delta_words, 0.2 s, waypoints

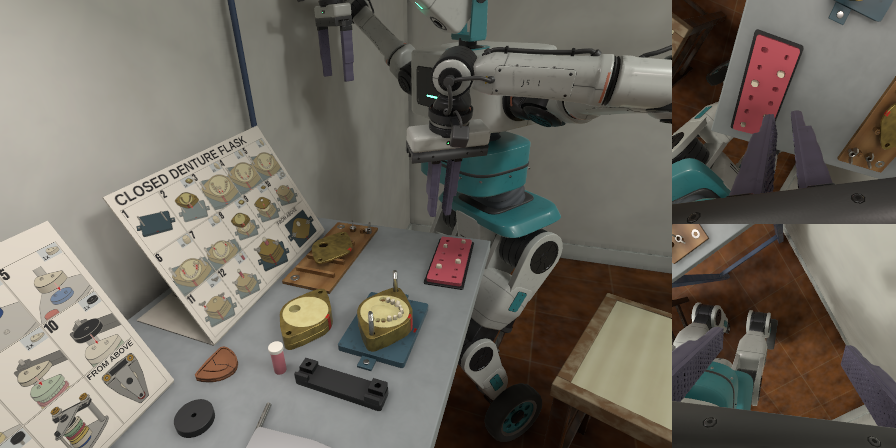R -11 161 1182, 0 100 0, -41 0 91, 128. L 164 356 717, -2 98 21, -100 -1 -8, 17. Base. Camera 497, -4 46 89, 100 9 0

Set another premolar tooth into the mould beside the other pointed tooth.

R right 0 L right 40 down 19 away 44 tipaway 5 cw 15 tipright 1 B500500500
